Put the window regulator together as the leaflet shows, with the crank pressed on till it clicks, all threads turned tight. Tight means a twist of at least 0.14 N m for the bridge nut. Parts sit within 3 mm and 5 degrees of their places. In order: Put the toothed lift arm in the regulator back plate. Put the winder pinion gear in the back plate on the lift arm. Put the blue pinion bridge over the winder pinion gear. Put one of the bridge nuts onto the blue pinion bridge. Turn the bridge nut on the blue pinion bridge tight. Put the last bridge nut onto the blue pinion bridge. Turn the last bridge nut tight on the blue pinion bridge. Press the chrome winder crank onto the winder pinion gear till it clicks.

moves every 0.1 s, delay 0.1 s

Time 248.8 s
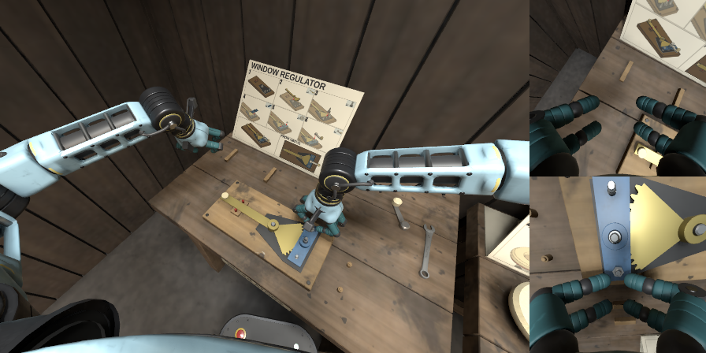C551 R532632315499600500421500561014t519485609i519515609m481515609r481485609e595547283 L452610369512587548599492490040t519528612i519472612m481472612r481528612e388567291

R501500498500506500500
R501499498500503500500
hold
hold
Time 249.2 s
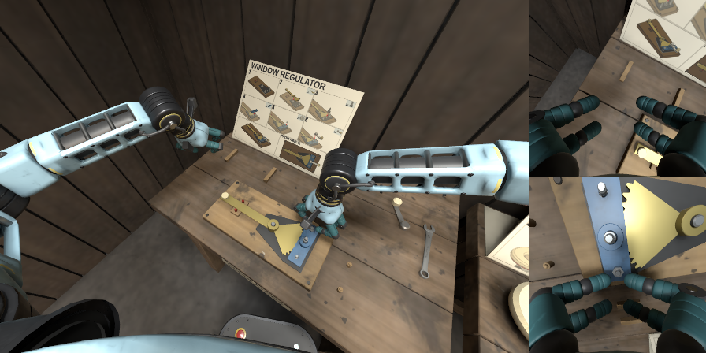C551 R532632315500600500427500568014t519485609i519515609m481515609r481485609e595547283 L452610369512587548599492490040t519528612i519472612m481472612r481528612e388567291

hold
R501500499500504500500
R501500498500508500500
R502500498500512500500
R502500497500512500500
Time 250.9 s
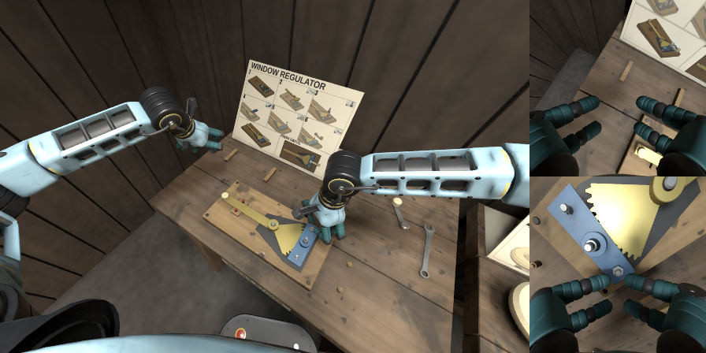C551 R534632313500600500469500595014t519485609i519515609m481515609r481485609e597548282 L452610369512587548599492490040t519528612i519472612m481472612r481528612e388567291

hold
hold
hold
hold
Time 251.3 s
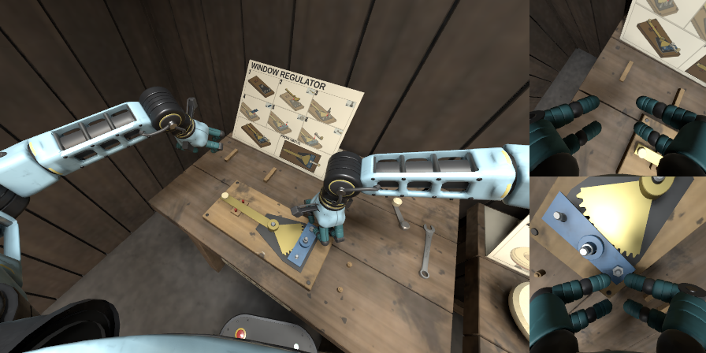C551 R534632313500600500478500597014t519485609i519515609m481515609r481485609e597548282 L452610369512587548599492490040t519528612i519472612m481472612r481528612e388567291

R500499498500504500500e500498500
R500499497500509500500e500498500
R501500497500511500500
R501500497500512500500
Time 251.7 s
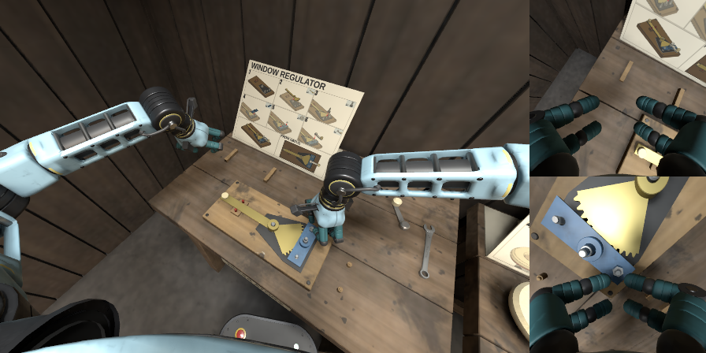C551 R534632312500600500484500599014t519485609i519515609m481515609r481485609e597547281 L452610369512587548599492490040t519528612i519472612m481472612r481528612e388567291

R501500497500512500500
R500500497500512500500
R500500497500511500500
R500500497501511500500
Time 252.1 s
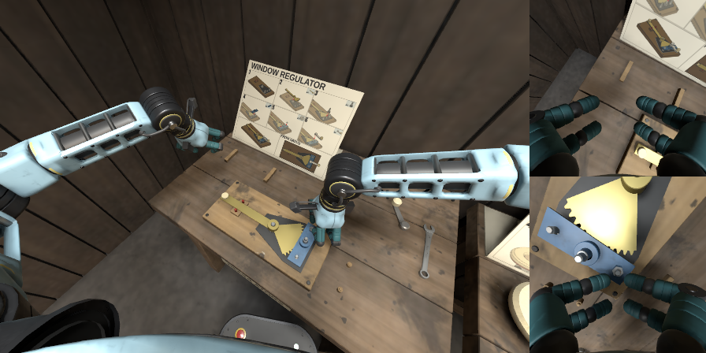C551 R534633312500600499499501600014t519485609i519515609m481515609r481485609e597547281 L452610369512587548599492490040t519528612i519472612m481472612r481528612e388567291

R501499497501511500500
R501499497500512500500
R501499497500512500500
R500500497500511500500
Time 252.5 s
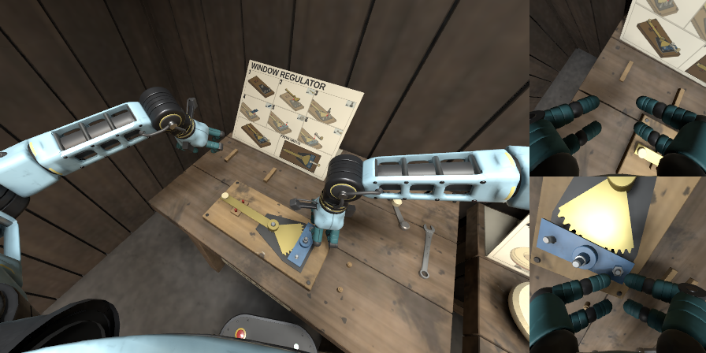C551 R534632311500600500513500599014t519485609i519515609m481515609r481485609e598547281 L452610369512587548599492490040t519528612i519472612m481472612r481528612e388567291

R500500498500507500500
hold
R500499499500501500500
Re498497501
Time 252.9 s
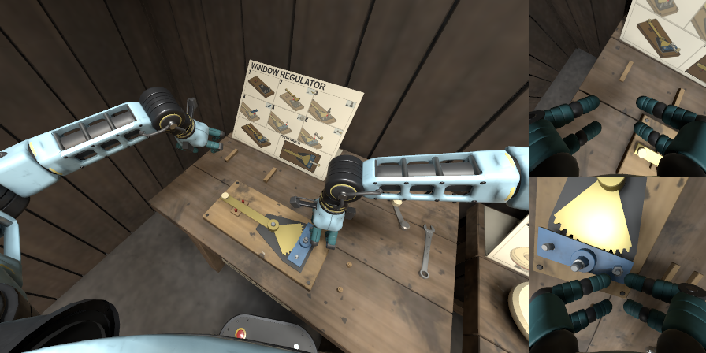C551 R534633310500600500521500598014t519485609i519515609m481515609r481485609e598548281 L452610369512587548599492490040t519528612i519472612m481472612r481528612e388567291

hold
hold
hold
Ri500501500m500501500r500499500
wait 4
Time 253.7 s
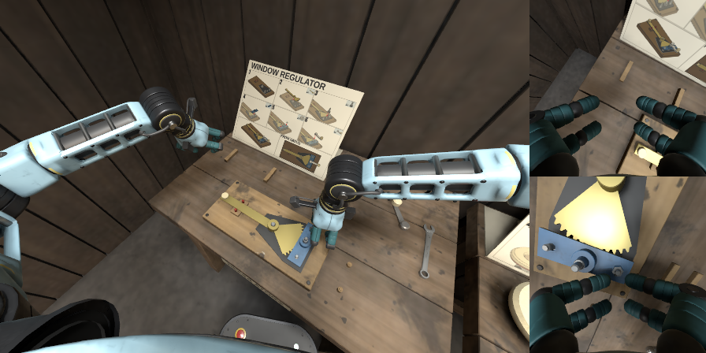C551 R534632310500600500521500598015t519485609i519516609m481515609r481485609e597547281 L452610369512587548599492490040t519528612i519472612m481472612r481528612e388567291

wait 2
R501497499
R501494499
R501492499
R500494499500498500500
R500502501500488500500
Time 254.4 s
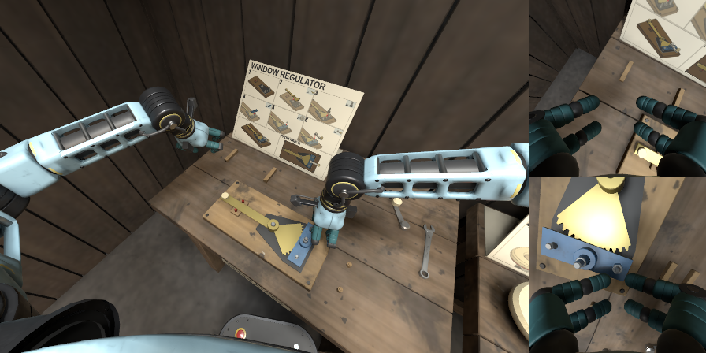C551 R534630311500600500521500598015t519485609i519516609m481515609r481485609e598546281 L452610369512587548599492490040t519528612i519472612m481472612r481528612e388567291

R499509503500476500500
R499510505500462500500
R499505507500452500500
R498501507500445500500e495501504
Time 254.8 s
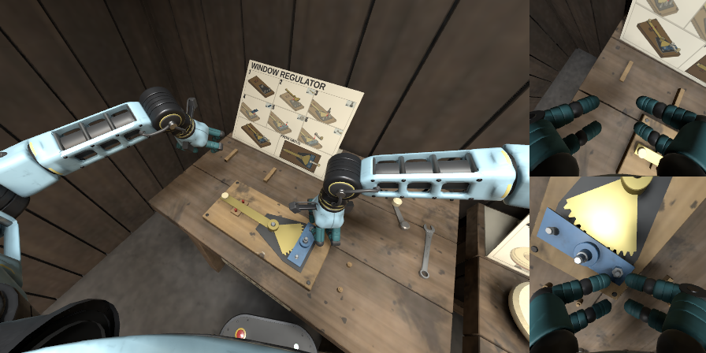C551 R533633312500600500489500599015t519485609i519516609m481515609r481485609e597547282 L452610369512587548599492490040t519528612i519472612m481472612r481528612e388567291

R497499507501443500500e494499504
R495498506501444500500e492498505
R494499505500447500500
R495499503500460500500
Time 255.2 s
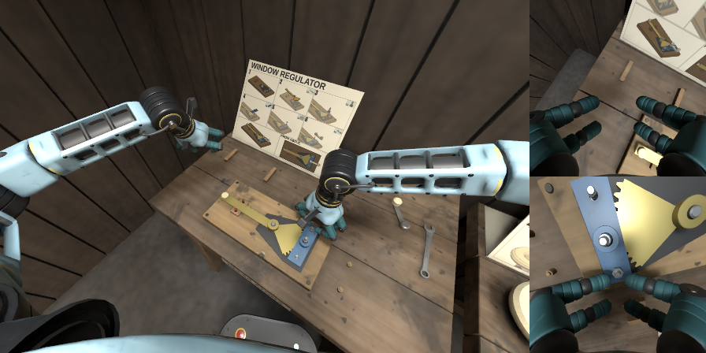C551 R532632315500600500423500564015t519485609i519516609m481515609r481485609e594547283 L452610369512587548599492490040t519528612i519472612m481472612r481528612e388566291

R498500501500478500500
R500499500
hold
hold
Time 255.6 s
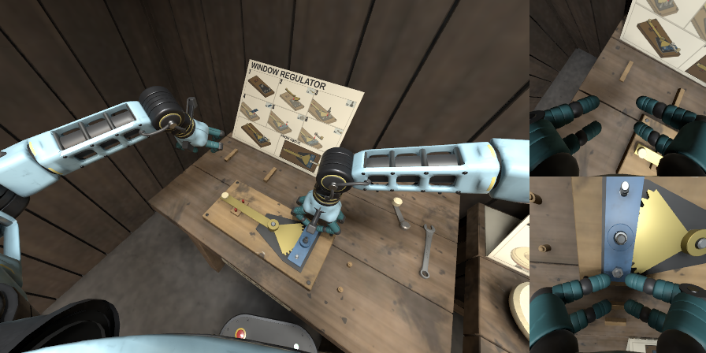C551 R531632316500600500412500548015t519485609i519516609m481515609r481485609e594547284 L452610369512587548599492490040t519528612i519472612m481472612r481528612e388566291

hold
R501500498500507500500
R502501497500514500500
R503501497500519500500
R503501497500522501500
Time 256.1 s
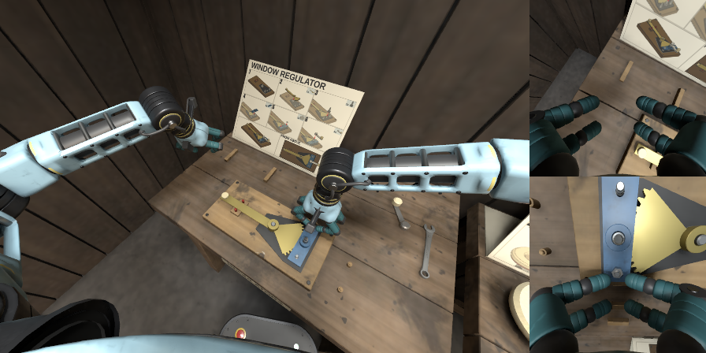C551 R531633315500600500417500556015t519485609i519516609m481515609r481485609e594547284 L452610369512587548599492490040t519528612i519472612m481472612r481528612e388566291

R503501496500523501500
R503501496500523500500
R503501496500523500500
R503501496500523500500
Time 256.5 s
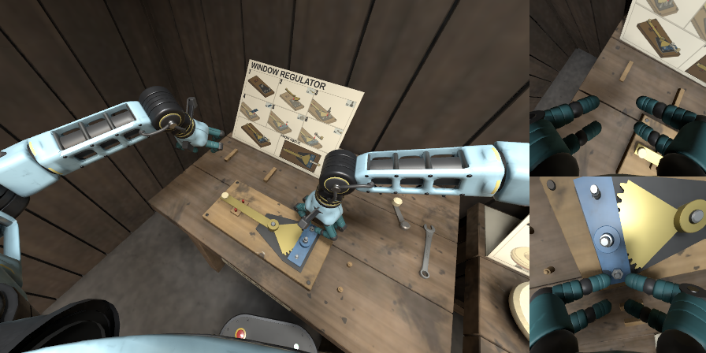C551 R532633315500600500434500575015t519485609i519516609m481515609r481485609e595548283 L452610369512587548599492490040t519528612i519472612m481472612r481528612e388566291

R503501496500523500500
R503501496500522500500
R502504497500519500500e500498500
R502506497500514500500e499501501
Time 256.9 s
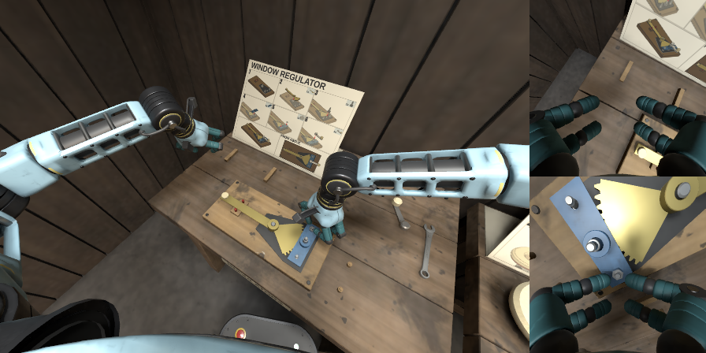C551 R533634313500600500457500590015t519485609i519516609m481515609r481485609e596548282 L452610369512587548599492490040t519528612i519472612m481472612r481528612e388566291

R501505498e499500501
hold
hold
hold
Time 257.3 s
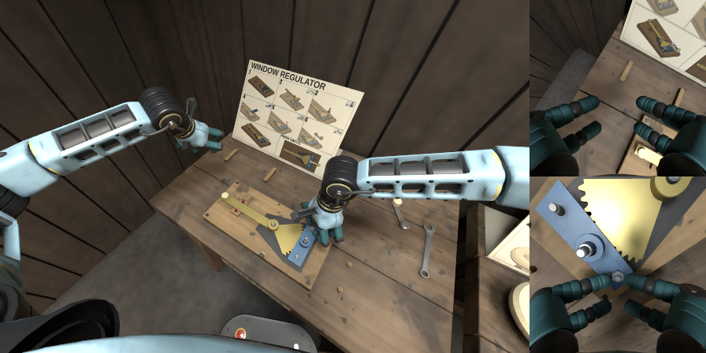C551 R533635313500600500469500595015t519485609i519516609m481515609r481485609e596548283 L452610369512587548599492490040t519528612i519472612m481472612r481528612e388567291

Rt500505500i500495500m500495500r500505500
hold
Rt500505500i500495500m500495500r500505500
Rt500505500i500495500m500495500r500505500
Rt500505500i500495500m500495500r500505500
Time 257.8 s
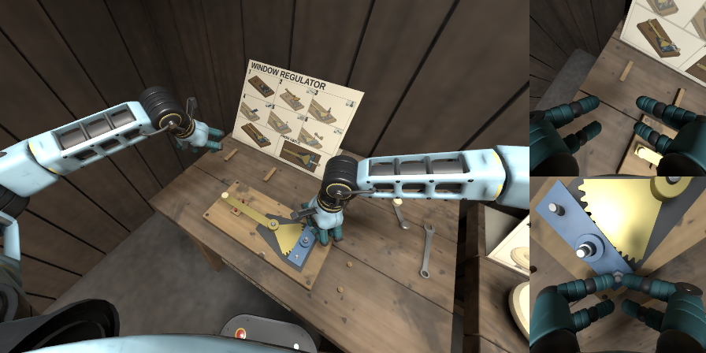C551 R533635313500600500469500595006t519490609i519512609m481511609r481489609e596548283 L452610369512587548599492490040t519528612i519472612m481472612r481528612e388566291

Rt500503500i500495500m500495500r500505500
Rt500501498i500498498m500499499r500501499
Rt500508493i500488490m500491492r500509492
Rt500514486i500480479m500482481r500517481
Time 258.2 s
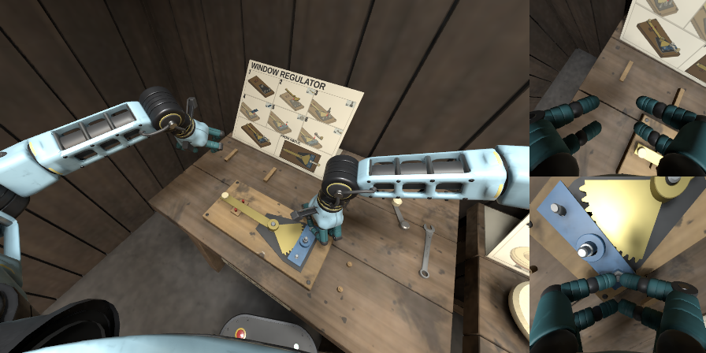C551 R533635313500600500468500595003t519491611i519510611m481507609r481493609e596548283 L452610369512587548599492490040t519528612i519472612m481472612r481528612e388567291

Rt500518481i500476471m500478474r500521474
Rm500480477r500520477
Ri500475471r500520478
hold
Rm500481478
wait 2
R501501499500504500500
R501501498500508500500
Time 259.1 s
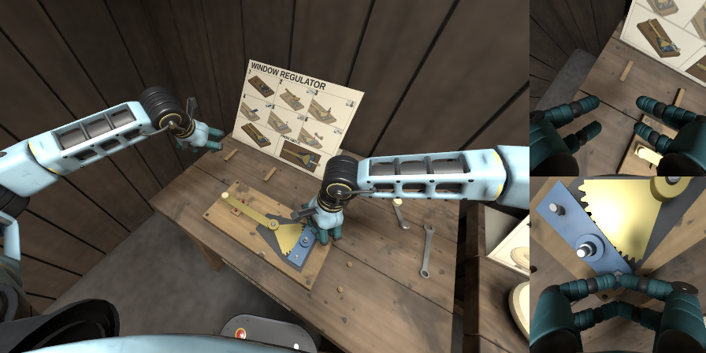C551 R533635313500600500469500595003t519491610i519510610m481504606r481495606e596548283 L452610369512587548599492490040t519528612i519472612m481472612r481528612e388567291

R501501498500510500500
R501501498500511500500
R501501498500511500500
R501501498500511500500
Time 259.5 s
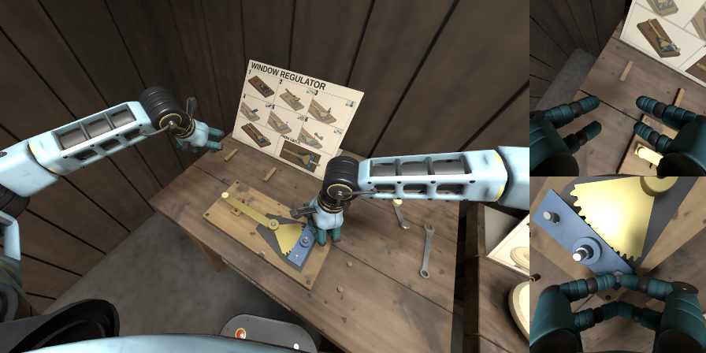C551 R533635313499600500480500598003t519491610i519510610m481504606r481495606e596548282 L452610369512587548599492490040t519528612i519472612m481472612r481528612e389567291

R501501498500511500500
R501500498500511499500
R501500498500511499500
R501501498500511500500
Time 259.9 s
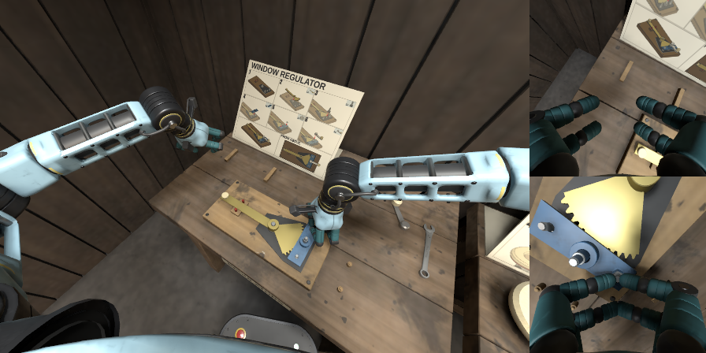C551 R534635312500600500493500600003t519491610i519510610m481504606r481495606e597548282 L452610369512587548599492490040t519528612i519472612m481472612r481528612e389567292

R501501497500512500500
R501501497500512500500
R500501498500511500500
R500501498500511500500
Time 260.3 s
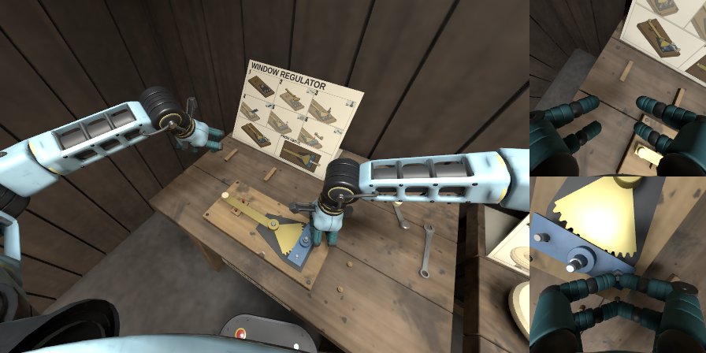C551 R534635311500600500508500600003t519491610i519510610m481504606r481495606e597548282 L452610369512587548599492490040t519528612i519472612m481472612r481528612e389567291

R500501498500511500500
R500501498500511500500
hold
R501501499500504500500
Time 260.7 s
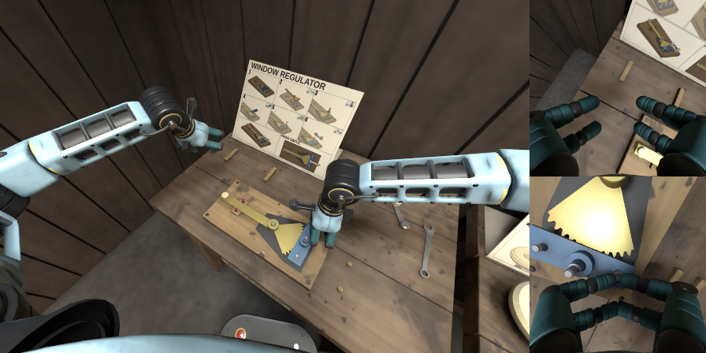C551 R533635311500600500519500598003t519491610i519510610m481504606r481495606e597549282 L452610369512587548599492490040t519528612i519472612m481472612r481528612e389567292

hold
hold
R501500499500500500500
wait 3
R501500499500500500500
hold
Rm500482478r500519478
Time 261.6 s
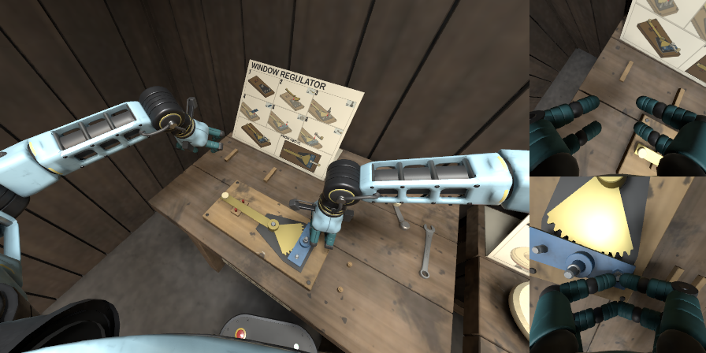C551 R533635311500600501520500598003t519491610i519510610m481504606r481495606e597549282 L452610369512587548599492490040t519528612i519472612m481472612r481528612e389566291

Rr500518478
Rt500518483i500476472m500483480r500517480
Rt500510492i500486488m500493491r500508491
Rt500499500i500501500m500504500r500496500
Rt500497500i500503500m500506500r500493500
Rt500495500i500505500m500508501r500491501
Rt500493500i500507500m500510502r500490502
R500499499t500496499i500504499
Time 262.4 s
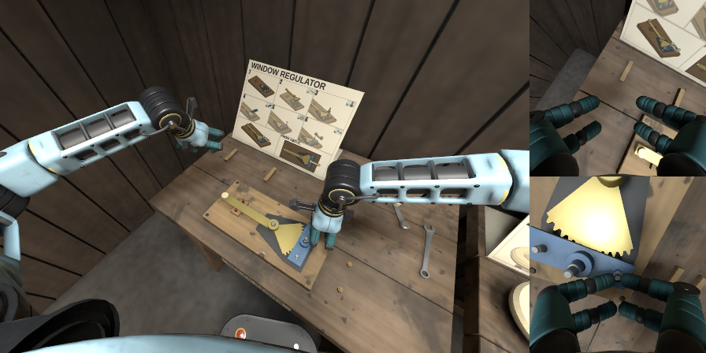C551 R534635311500600500520500598007t519488610i519512610m481510606r481490606e597549282 L452610369512587548599492490040t519528612i519472612m481472612r481528612e388566291

Rm500505502r500495502
Rr500498502
hold
Rm500500501r500500501
Rr500501500
Rr500501500
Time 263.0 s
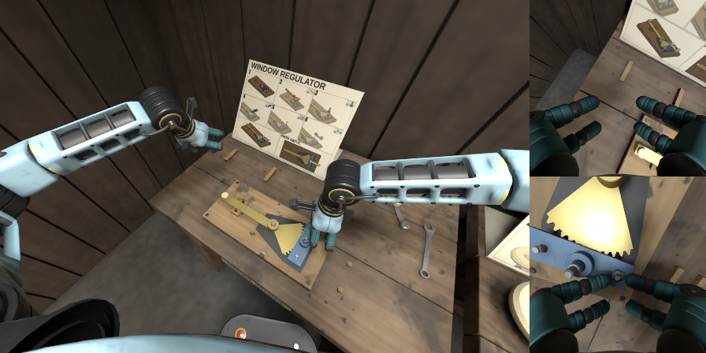C551 R533635311500600500520500598015t519484609i519516609m481517609r481483609e597549282 L452610369512587548599492490040t519528612i519472612m481472612r481528612e388566291

Rm500499500
Rr500501500
R500498499m500499500r500501500
R500496499500501500500
R500494499
R501493499
R501494500500492500500
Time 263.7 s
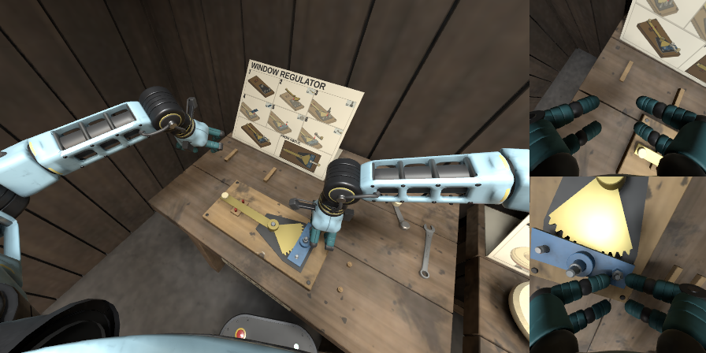C551 R533634311500600500521500598015t519484609i519516609m481516609r481484609e597548281 L452610369512587548599492490040t519528612i519472612m481472612r481528612e388566291

R501497502499480499500
R500500505499463499500
R499500507499450500500
R498499508500442500500
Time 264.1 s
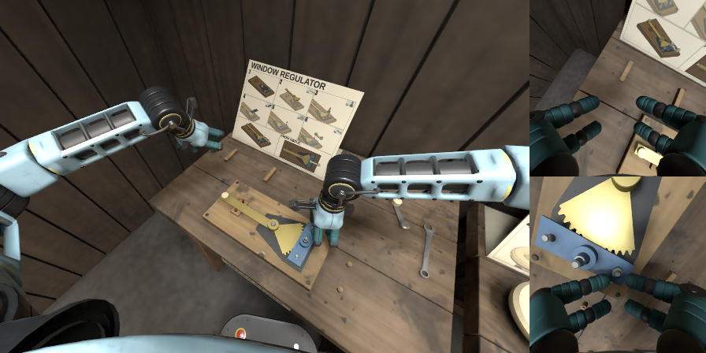C551 R533633312500600499492501600015t519484609i519516609m481516609r481484609e597548282 L452610369512587548599492490040t519528612i519472612m481472612r481528612e388566291

R497499508500439500500e493500505
R496499507500445500500e493499505
R496499505500455500500e494498504
R496499502500470501500
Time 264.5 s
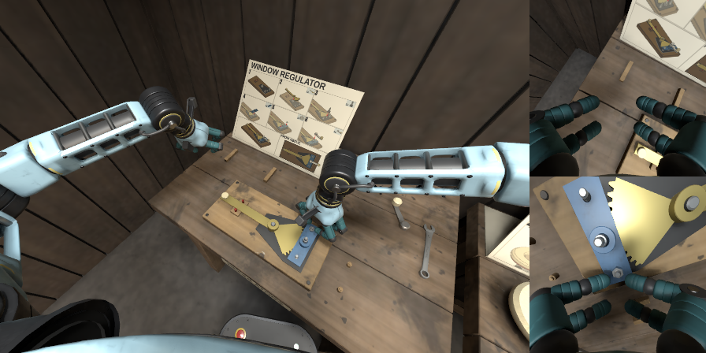C551 R532633315501600499435501576015t519484609i519516609m481516609r481484609e595548283 L452610369512587548599492490040t519528612i519472612m481472612r481528612e388566291

hold
hold
R501499499501499500500
hold
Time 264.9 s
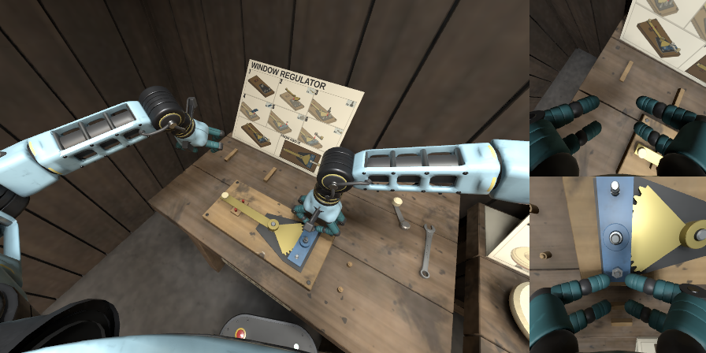C551 R531633315500600499417500556015t519484609i519516609m481516609r481484609e594548284 L452610369512587548599492490040t519528612i519472612m481472612r481528612e388566291

hold
hold
R501502499500506500500
R502504499500510500500
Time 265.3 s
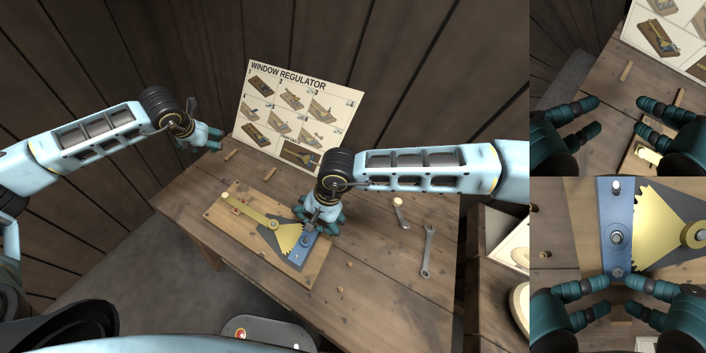C551 R531632315500600500417500556015t519484609i519516609m481516609r481484609e594548284 L452610369512587548599492490040t519528612i519472612m481472612r481528612e388566291

R502507498500510500500
R502508498500507500500
R501506498
hold
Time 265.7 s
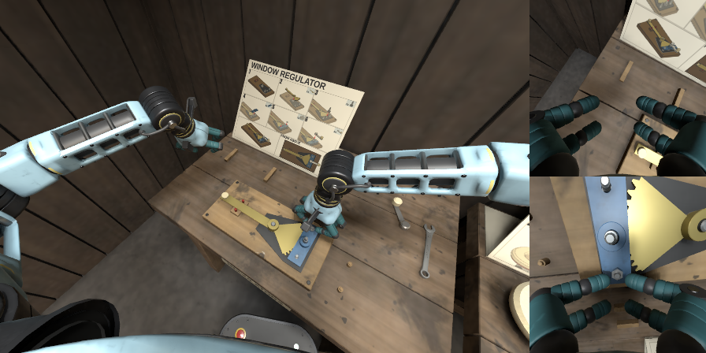C551 R532635315500600500424500564015t519484609i519516609m481516609r481484609e594549284 L452610369512587548599492490040t519528612i519472612m481472612r481528612e388566291

hold
hold
Rt500505500i500495500m500495500r500505500
hold
hold
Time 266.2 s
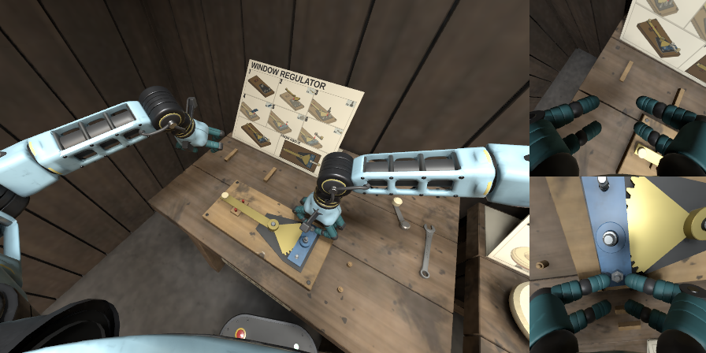C551 R532635315500600500424500565014t519485609i519515609m481515609r481485609e594549284 L452610369512587548599492490040t519528612i519472612m481472612r481528612e388566291

Rt500505500i500495500m500495500r500505500
Rt500505500i500495500m500495500r500505500
Ri500495500m500495500
Rt500499500i500500499m500495500r500505500
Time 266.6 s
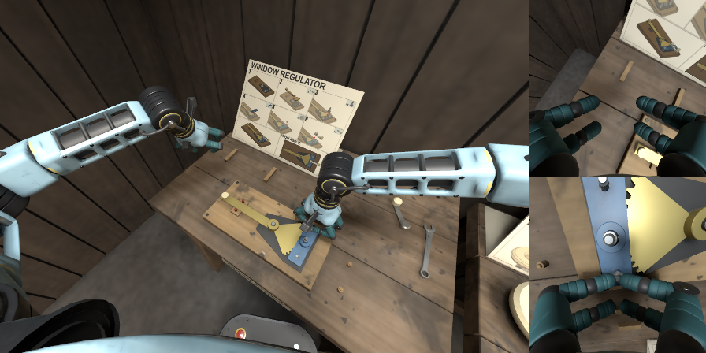C551 R532635315500600500424500565003t519491610i519510610m481508609r481492609e594549284 L452610369512587548599492490040t519528612i519472612m481472612r481528612e388566291

Rt500504497i500494496m500496497r500504497
Rt500511491i500484486m500487488r500513488
Rt500516484i500477476m500480477r500520477
Rt500518482i500476472m500479475r500521475
Rm500480477r500520477
Rr500519478
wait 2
R501500499500504500500
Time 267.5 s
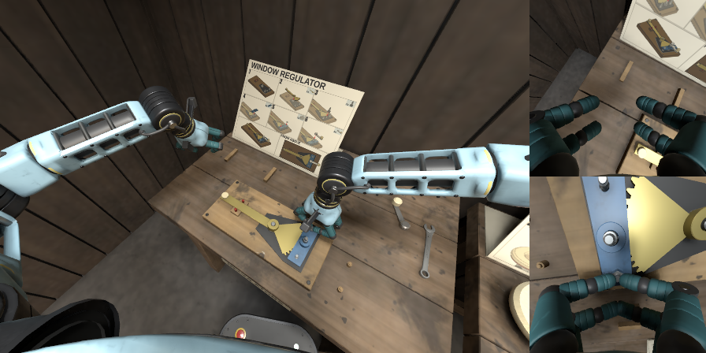C551 R532635315500600500424500565003t519491609i519510609m481504606r481495606e594549284 L452610369512587548599492490040t519528612i519472612m481472612r481528612e388566291

R501500498500508500500
R502500498500511500500
R502500498500511500500
R502500498500511500500
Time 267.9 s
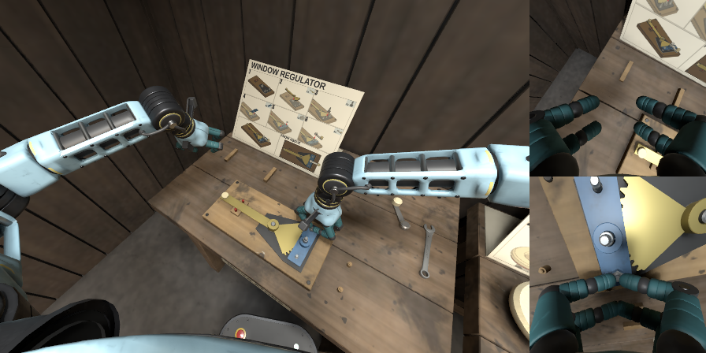C551 R532635315500600499430500571003t519491609i519510609m481504606r481495606e595549284 L452610369512587548599492490040t519528612i519472612m481472612r481528612e388566291

R502500498500511500500
R502500498500512500500
R501500498500511500500
R501500498500508500500
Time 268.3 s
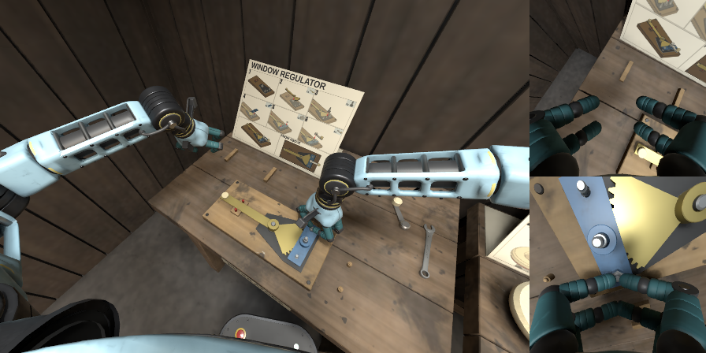C551 R533635315500600499441500581003t519491609i519510609m481504606r481495606e595549283 L452610369512587548599492490040t519528612i519472612m481472612r481528612e389566291

hold
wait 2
Rt500515487i500479480m500484484r500516484
Rt500506496i500492494m500494495r500506495
Rt500499500i500501500m500501500r500499500
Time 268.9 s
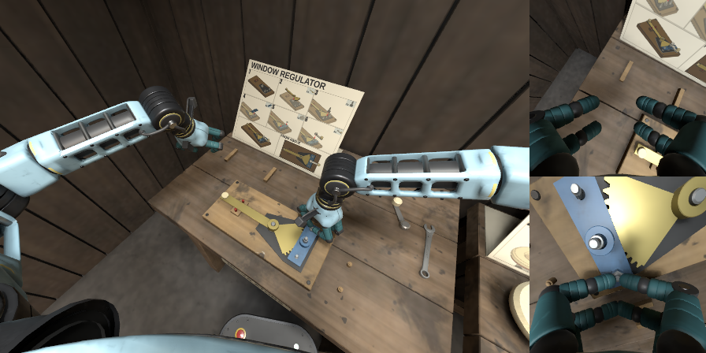C551 R533635314500600499444500583003t519491609i519510609m481505607r481495606e595549283 L452610369512587548599492490040t519528612i519472612m481472612r481528612e388566291

Rt500496500i500504500m500503500r500497500
Rt500494500i500506500m500505500r500495500
Rt500493500i500507500m500507501r500493501
Rt500497500i500503500m500507501r500493501
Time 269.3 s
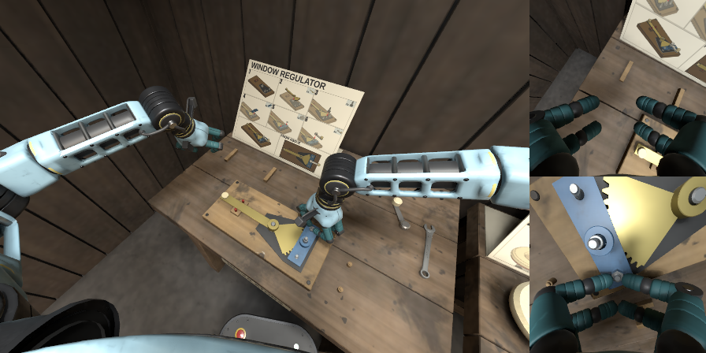C551 R533635314500600499444501583013t519485609i519514609m481510607r481490607e595549283 L452610369512587548599492490040t519528612i519472612m481472612r481528612e388566291

Rr500495502
Rm500503501r500497501
Rm500502501r500498501
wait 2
R501489499t500496500i500504500m500505500r500495500
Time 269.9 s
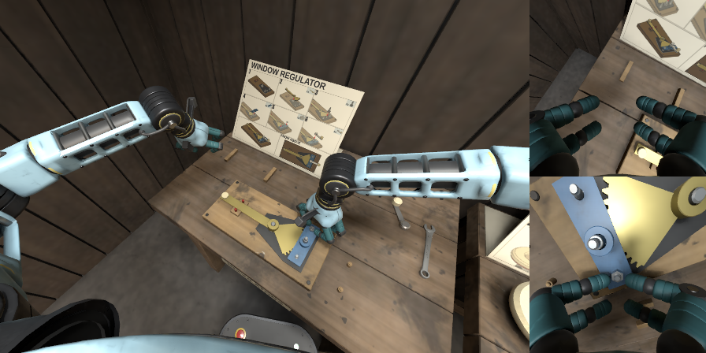C551 R533635314500600499444501583015t519484609i519515609m481515609r481485609e595549283 L452610369512587548599492490040t519528612i519472612m481472612r481528612e388566291

R501478499501501500500
R504473501502508499500
R508475503504516498500
R519482507508526498500
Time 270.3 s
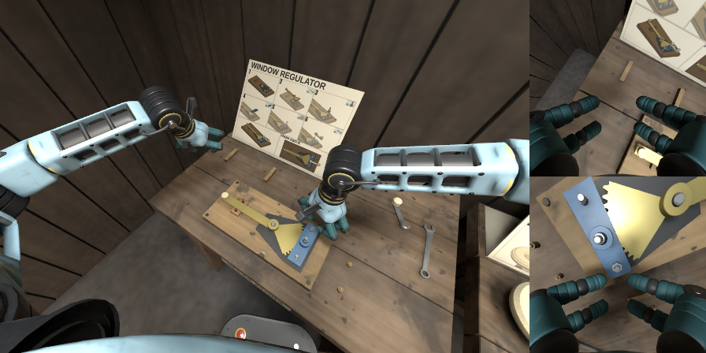C551 R534628315501600502452499587022t519481609i519519609m481520609r481480609e597546281 L452610369512587548599492490040t519528612i519472612m481472612r481528612e388566291

R529486511512533499500e517488483
R538491515516537501500
R544493517518538503500
R547495519519538504500
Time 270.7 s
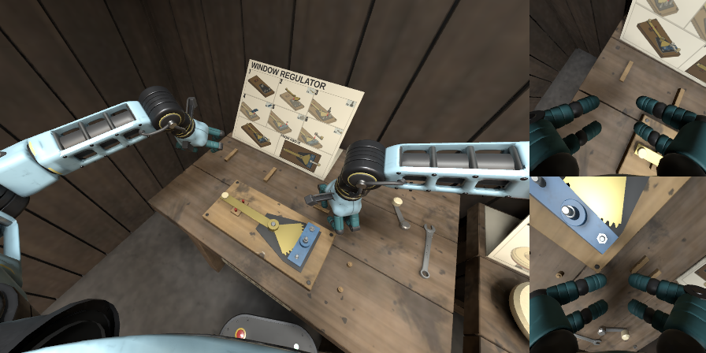C551 R544624320504599515486485598023t519480609i519519609m481520609r481480609e602543276 L452610369512587548599492490040t519528612i519472612m481472612r481528612e388566291

R549496520520537506500
R551498521520536508500
R554499522520536510500
R556500523518536511500
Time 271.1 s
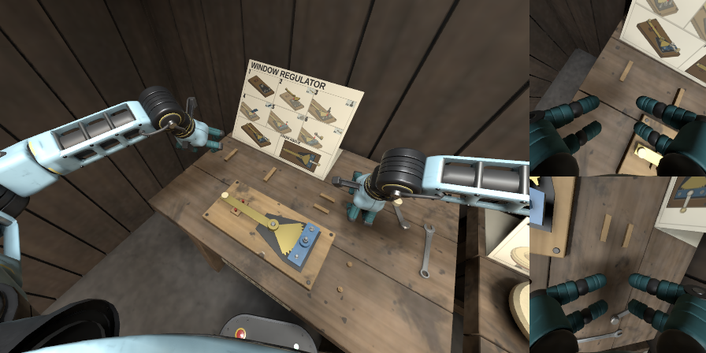C551 R564622329508592538537462585023t519480609i519519609m481520609r481480609e615546261 L452610369512587548599492490040t519528612i519472612m481472612r481528612e388566291

R558501524517537512500
R560502526515537513500e512511477
R562503527513538514500e507507485
R563504528510538515500
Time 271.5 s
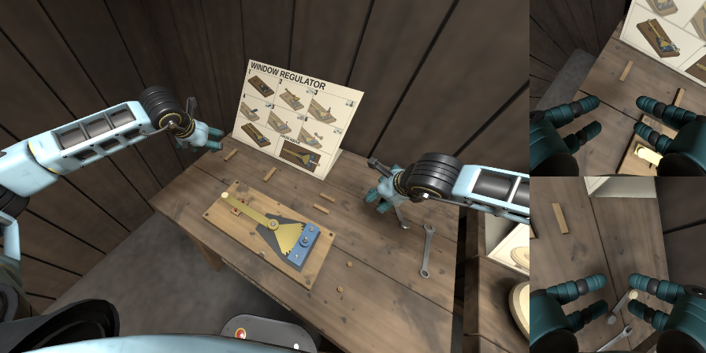C551 R582623337512586549572458556023t519480609i519519609m481520609r481480609e619550254 L452610369512587548599492490040t519528612i519472612m481472612r481528612e388567291

R563505528508539515500
R563506528507539515500
R562509528506540514500
R561511528507539514500
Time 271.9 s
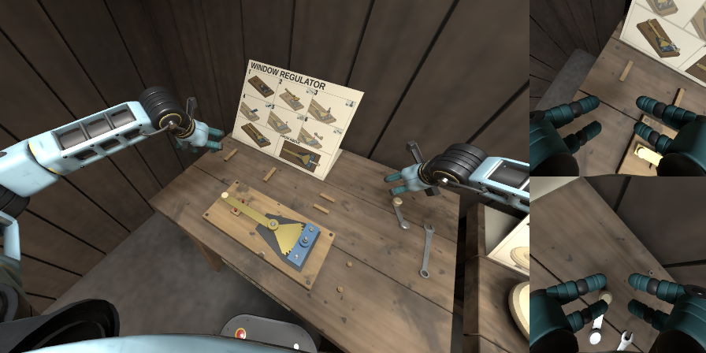C551 R607626349521585548596474505023t519480609i519519609m481520609r481480609e619553254 L452610369512587548599492490040t519528612i519472612m481472612r481528612e388566291

R559513527508539514500
R554517525511537513500
R547520521513534512500
R533523515511525509500
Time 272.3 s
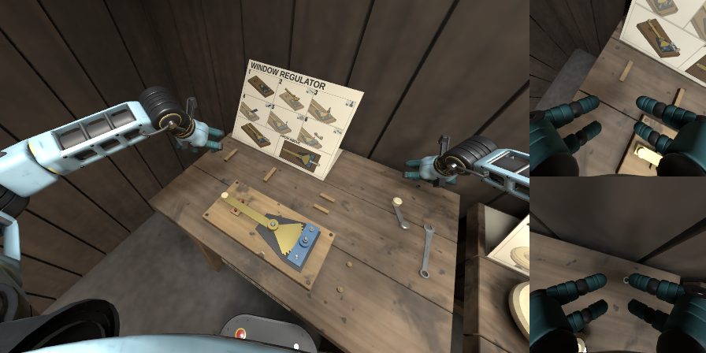C551 R625631357527585546593490464023t519480609i519519609m481520609r481480609e616556259 L452610369512587548599492490040t519528612i519472612m481472612r481528612e388566291

R521522509508516505500
R509515504
R503507501502503500500
hold
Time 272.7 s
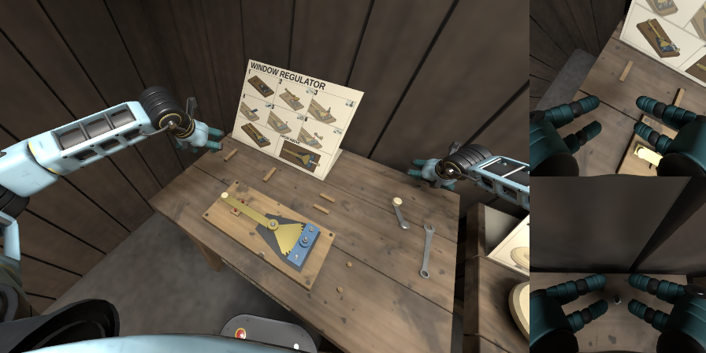C551 R633637360530582548585500447023t519480609i519519609m481520609r481480609e614561263 L452610369512587548599492490040t519528612i519472612m481472612r481528612e388566291

hold
hold
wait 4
R498499499
hold
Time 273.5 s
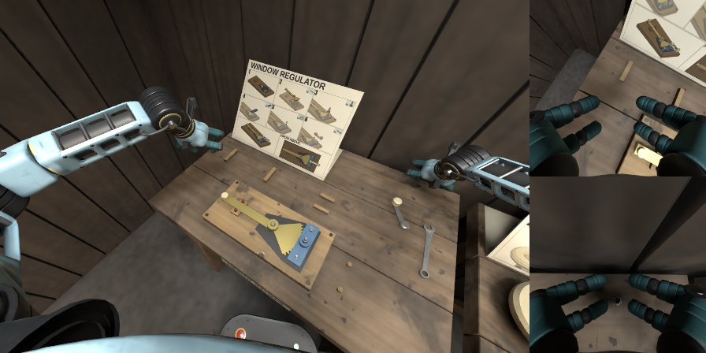C551 R632638361531582548585500447023t519480609i519519609m481520609r481480609e613561264 L452610369512587548599492490040t519528612i519472612m481472612r481528612e388566291

hold
hold
R499506499500499501500
R499513500500498501500
R499517500
